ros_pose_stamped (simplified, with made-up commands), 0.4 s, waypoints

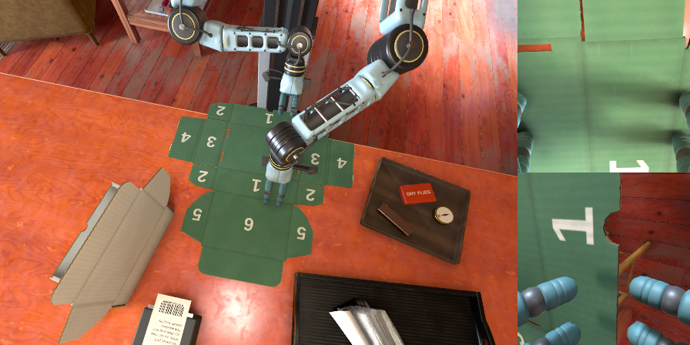R 301 65 4, 46 2 -89, -89 -4 -46, 32, tips 19 -24 109, 19 24 109, -19 24 109, -19 -24 109. L 535 79 14, 0 0 -100, 100 0 0, 112, tips 19 66 131, 19 -67 131, -19 -67 130, -19 66 131. Base. Camera 826 76 744, -38 -7 -92, -22 98 2
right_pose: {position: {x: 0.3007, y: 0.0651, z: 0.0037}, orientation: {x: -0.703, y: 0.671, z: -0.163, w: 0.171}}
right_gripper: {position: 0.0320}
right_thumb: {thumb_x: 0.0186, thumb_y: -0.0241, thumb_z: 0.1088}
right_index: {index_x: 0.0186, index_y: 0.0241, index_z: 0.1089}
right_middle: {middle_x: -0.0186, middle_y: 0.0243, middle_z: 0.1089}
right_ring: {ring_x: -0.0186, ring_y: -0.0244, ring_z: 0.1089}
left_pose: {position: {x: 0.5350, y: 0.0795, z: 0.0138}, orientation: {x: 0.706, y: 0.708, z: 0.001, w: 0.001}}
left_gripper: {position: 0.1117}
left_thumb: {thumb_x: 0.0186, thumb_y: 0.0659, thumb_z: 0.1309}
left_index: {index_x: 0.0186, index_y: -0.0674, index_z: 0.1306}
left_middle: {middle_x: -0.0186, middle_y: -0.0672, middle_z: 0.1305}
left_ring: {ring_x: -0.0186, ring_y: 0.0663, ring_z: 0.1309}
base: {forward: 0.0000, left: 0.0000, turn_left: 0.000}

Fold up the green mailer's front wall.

right_pose: {position: {x: 0.3275, y: 0.0668, z: -0.0023}, orientation: {x: -0.701, y: 0.669, z: -0.169, w: 0.179}}
right_gripper: {position: 0.0322}
right_thumb: {thumb_x: 0.0186, thumb_y: -0.0243, thumb_z: 0.1089}
right_index: {index_x: 0.0186, index_y: 0.0243, index_z: 0.1087}
right_middle: {middle_x: -0.0186, middle_y: 0.0247, middle_z: 0.1087}
right_ring: {ring_x: -0.0186, ring_y: -0.0247, ring_z: 0.1087}
left_pose: {position: {x: 0.5333, y: 0.0805, z: 0.0001}, orientation: {x: 0.707, y: 0.707, z: 0.002, w: 0.000}}
left_gripper: {position: 0.1021}
left_thumb: {thumb_x: 0.0182, thumb_y: 0.0630, thumb_z: 0.1326}
left_index: {index_x: 0.0186, index_y: -0.0603, index_z: 0.1335}
left_middle: {middle_x: -0.0186, middle_y: -0.0621, middle_z: 0.1324}
left_ring: {ring_x: -0.0186, ring_y: 0.0603, ring_z: 0.1339}
base: {forward: 0.0000, left: -0.0001, turn_left: 0.000}
